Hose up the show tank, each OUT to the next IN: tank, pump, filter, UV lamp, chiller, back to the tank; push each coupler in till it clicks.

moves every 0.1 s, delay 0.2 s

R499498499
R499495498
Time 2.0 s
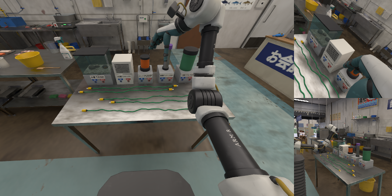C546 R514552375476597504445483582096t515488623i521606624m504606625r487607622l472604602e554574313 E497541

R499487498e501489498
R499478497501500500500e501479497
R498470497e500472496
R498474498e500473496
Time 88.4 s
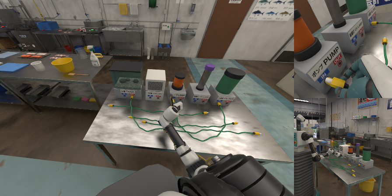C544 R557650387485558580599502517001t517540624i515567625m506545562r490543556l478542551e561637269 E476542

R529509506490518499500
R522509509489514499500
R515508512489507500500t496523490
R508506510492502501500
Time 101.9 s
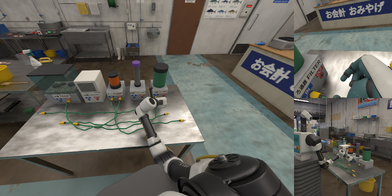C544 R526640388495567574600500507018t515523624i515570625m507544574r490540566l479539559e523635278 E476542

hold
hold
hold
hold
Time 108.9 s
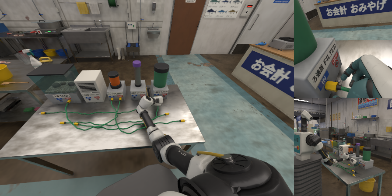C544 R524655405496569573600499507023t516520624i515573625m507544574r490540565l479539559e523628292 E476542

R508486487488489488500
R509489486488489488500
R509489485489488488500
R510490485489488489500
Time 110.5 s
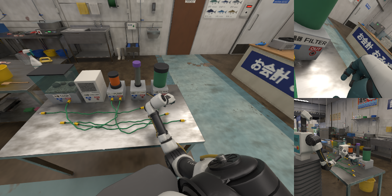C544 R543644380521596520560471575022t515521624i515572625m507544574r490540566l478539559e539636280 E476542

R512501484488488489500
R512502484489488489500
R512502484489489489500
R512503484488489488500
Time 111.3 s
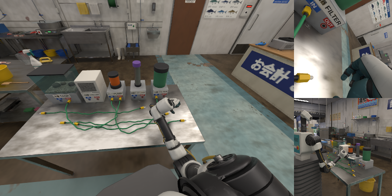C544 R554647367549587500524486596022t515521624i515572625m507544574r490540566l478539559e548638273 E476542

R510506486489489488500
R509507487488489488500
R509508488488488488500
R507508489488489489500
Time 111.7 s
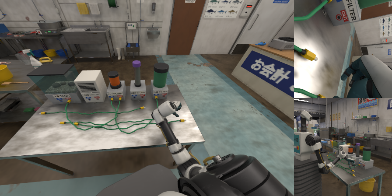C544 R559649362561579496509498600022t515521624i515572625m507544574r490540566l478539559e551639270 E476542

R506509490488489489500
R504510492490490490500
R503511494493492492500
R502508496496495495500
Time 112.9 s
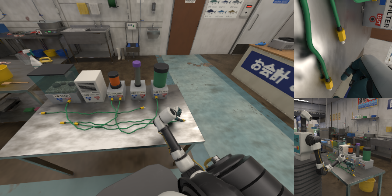C544 R565658356578562495488523597022t515521624i515572625m507544574r490540566l478539559e554640264 E476542

R505517501500501500500
R502511500t500504500i500496500
R500505499t500504500i500496500
R500501499i500496500
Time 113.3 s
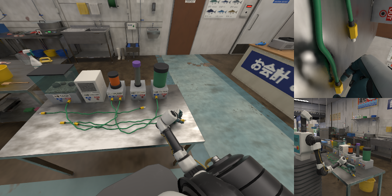C544 R568666357578562493491523597017t516525624i515569625m507544574r490540566l478539559e557639264 E476542

Rt499504500i500496500
Rt499504500i500496500
Rt500504500i501496500
Rt500504500i500495500
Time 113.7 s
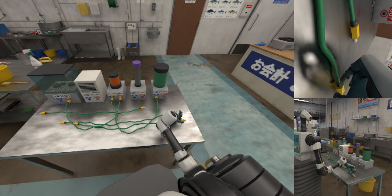C544 R569666358578562493491522597011t515529624i515566625m507544574r490540566l478539559e557639264 E476542

Rt500504500i501495500
Rt500503499i500496499
Rt501513495i502487495m500500498r500500498l501501498
Rt503522491i504478490m500500497r500500497
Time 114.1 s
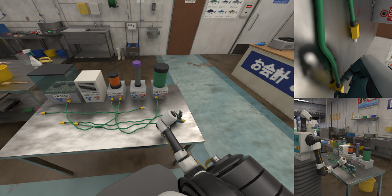C544 R569666358578562493490522597006t515532625i515563626m507544574r490540566l478539559e557639264 E476542

Rt503525490i504475490l501501497
Ri504477490m500500497r500500497
Rm500500497r500500497l500500498
Rt505525490i493483492m500500497r500500497l500500498
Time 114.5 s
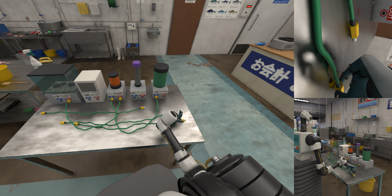C544 R569665358579562494491521597002t513533624i527556624m507544571r490540562l479540556e558639264 E476542

Rt511525490i491488494m500500497r500500497l500500498
hold
Rt515525491i499482492m500500497r500501497l500501498
hold
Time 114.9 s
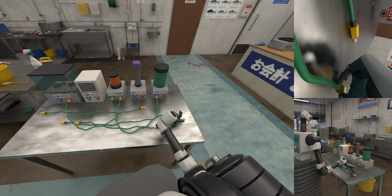C544 R569666358578562493491522597002t507533623i519558624m507544567r490540559l479540554e558639264 E476542

Rt509524491m500500497l500501498
Rt502514496i502488496m500500499l500500499
Rt497502500i500499500m500500501r500500501l500499501
Rt498499500i500502500m500500502
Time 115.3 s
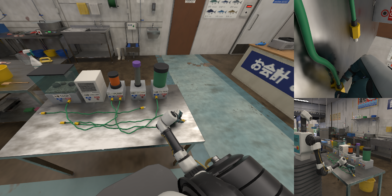C544 R569666357578562493491523597004t514532624i516559624m507544564r490541557l478541552e557639264 E476542

Rt499497499i500504500
Ri500504500
hold
R499500500
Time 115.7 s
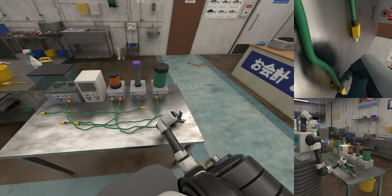C544 R569666357578562493491523597008t511529624i516561624m507544566r490541558l478540553e557639264 E476542

Ri500503501
R499501500t504504501i500501502m499500509r500499508l501499507
hold
Rt503501501i500500502
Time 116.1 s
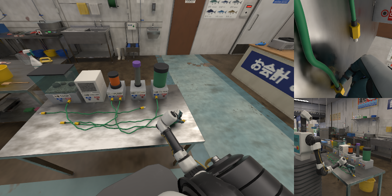C544 R569666358578562493491523597009t511528623i516561624m507544566r490541558l478540553e557639264 E476542

Rt502505499i500499500m500500501l500500501
Rt503515495i502490496m500500498r500501498l500501498
Rt504525491i503481491m500500497r500500497l501500497
Rt504527490i504478490m500500497l501500497
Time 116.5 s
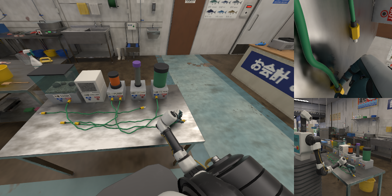C544 R569666358578562493491522597006t513530624i516559625m506544574r490540565l479539559e557639264 E476542

Ri504478490m500500497r500500497l501500497
Rt505526490m500500497r500500497
Rm500500497l500500498
R499503498m500500497r500500497l500500498
R499503498t504521493i500481492
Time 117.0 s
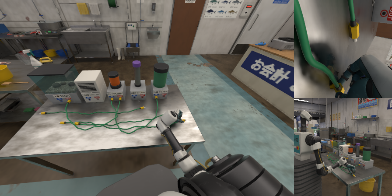C544 R569666358578562494491522597004t513532624i518559624m506544570r491540561l479539555e557639264 E476542

R499501499t502508498i500493498m500500501r500501500l501500500
R500497500500500500500t500499500i501501500r500500502l500500501
Rt500497500i502503500
R500497500t500496500i502505500l500500501
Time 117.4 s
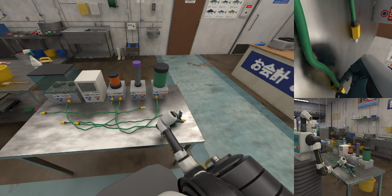C544 R569666358578562493491522597006t513531624i517559625m506544568r491540559l479539554e558639264 E476542

R499492499t501491500i500511501m500500503r500500502l500500502
R497486499t502492500i498514501m500500504r499500503
R493481499t502495500i497509500m500500504r499501503l500500502
R489479498i497502500r500500502l500500502
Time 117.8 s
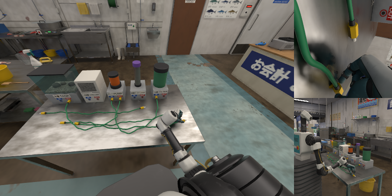C544 R569665358578562493491522597014t513526624i519565625m506544569r491540561l479539555e558639264 E476542

R487482498t501500500m500500502r500500502
R488487498r500500502l500500502
R492492498
R497497498499501500500
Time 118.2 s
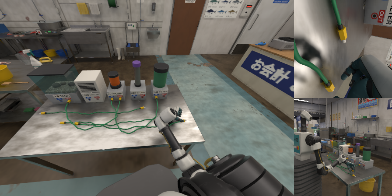C544 R565657357578562494490522597022t515521624i515573625m506544574r490540565l478539558e553640265 E476542

hold
R500499500500500500500
hold
hold
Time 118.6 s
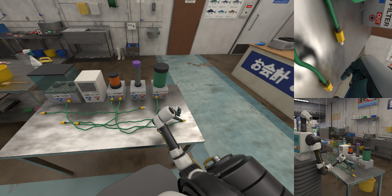C544 R564657357578562493491523597022t515521624i515573625m506544574r490540566l478539559e552640266 E476542

R506503498498495499500t500504500i500495500
R512508498496490499500
R514516497495488499500t500504500
R511520497496489500500i500497500
R506519498498493500500t501511498i502489497m500500498r500500498l501500498
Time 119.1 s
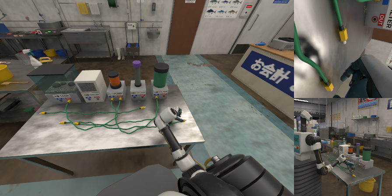C544 R566658357579561496485525596018t515524624i515569625m506544574r490540566l478539559e557639264 E476542

R502513499t500503499i500495499m500499500r499500500l501500500
R499506500t501511497i501489497m500500498r500500498l500500499
Rt500495502i499506502m500500501r500500501l500500501
Rt500495502i499508502
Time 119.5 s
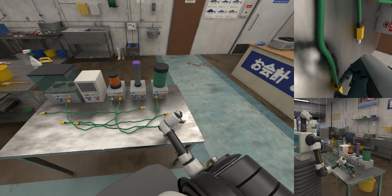C544 R569666357579561502475529592007t515531623i516562624m506544573r490540565l479539558e562638260 E476542

Rt501499501i500503501
Rt501514496i501490497m500500498r500500498l500500499
R500501500t502525492i503480493m500500497r500500497l501500497
Rt502525491i504477491m500500497r500500497
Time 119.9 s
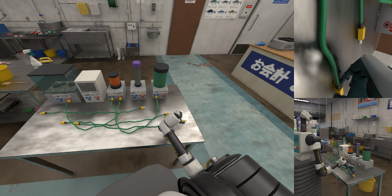C544 R569666357579561503475528593010t515528624i516562624m506543574r490540566l479539559e562638260 E476542

Rt503524491m500500497r500500497l501501497
Rm500500497r500500497
Rm500500497l500500498
Rm500500497r500500497l500500498
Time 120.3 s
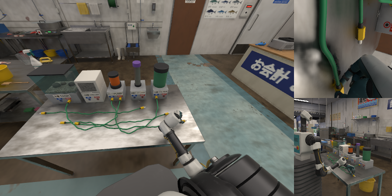C544 R569666357579561503475528593005t515531624i516559624m507544570r490540562l479540556e563638260 E476542

hold
Rm500500497r500501497l500501498
R504495500
R513486503500500500500
R527477506503502499500t503520493i503481492m500501498r500501499l500501499
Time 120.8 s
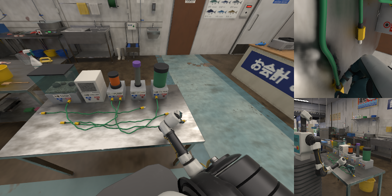C544 R570666357579561503475528593005t515532624i516559624m507544565r490541558l478541553e563638260 E476542

R539475508505506497500t502512496i502488496
R546478510507509496500t501509498i501492498m500501498l500501499
R550481511508510496500r499501499
R551485511508510496500
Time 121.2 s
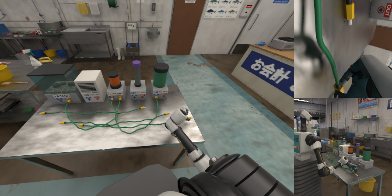C544 R582659359580559501480525595006t516531624i516560624m507545563r490542557l478542551e574633263 E476542

R552487511508509495500t501511497i502489496r500501499
R553489510507509495500
R552491510507509496500
R552491510508509496500
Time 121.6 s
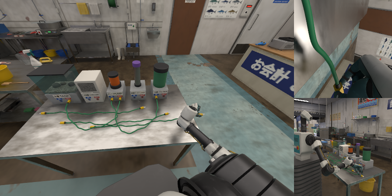C544 R606653364584554496496514599006t516531624i516560625m507545562r490543556l478542551e595618269 E476542

R552491510508509496500
R548491509507508496500t501512497
R540492507505506497500t501513496i502488496
R527493504504504498500t501516495i502486495
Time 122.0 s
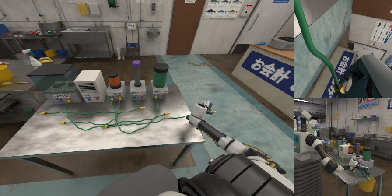C544 R625650368586551491508504600006t516531624i516560624m507545562r490543556l478542551e602610272 E476542

R512495501502502499500t501512497i502490497
Ri501490497
hold
Ri501489497
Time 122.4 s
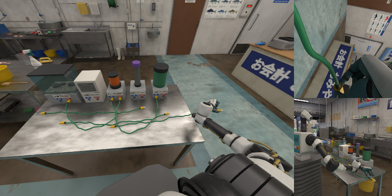C544 R634648369586549489513500599006t515531624i516560625m507545562r490543556l478542551e604606274 E476542

hold
R494497502
R482494507499499500500
R469489512496497501500
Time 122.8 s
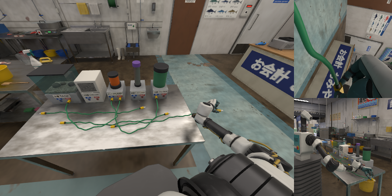C544 R634648369586549489513500599006t515531624i516560625m507545562r490543556l478542551e604606274 E476542

R459486516492495503500
R456485516489492505500
R457486514488490507500
R461487511488488507500
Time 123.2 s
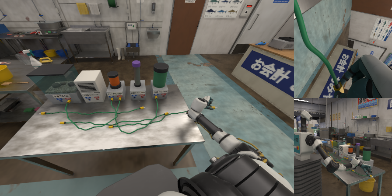C544 R621645374585551489508508599006t515531624i516560625m507545562r490543556l478542551e598612277 E476542

R465489509488486507500
R468490508489486507500
R470492507490485507500
R471493506491485507500
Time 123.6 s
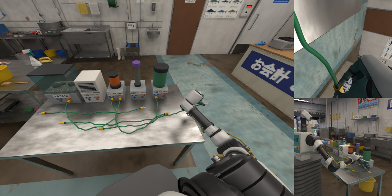C544 R605640380581558496486526596006t515531624i516560625m507545562r490543556l478542551e591615284 E476542

R472493505492484506500
R473494505493484506500
R474495505493483507500
R475495505494483507500
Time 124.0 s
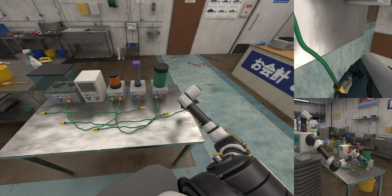C544 R595639382576564504466534588006t515531624i516560625m507545562r490543556l478542551e590614286 E476542

R477496504495483506500
R477496504497483506500t501514496i503485495
R476497505497482506500t501511497i502488496
R476498504498482506500t501514496i502486495
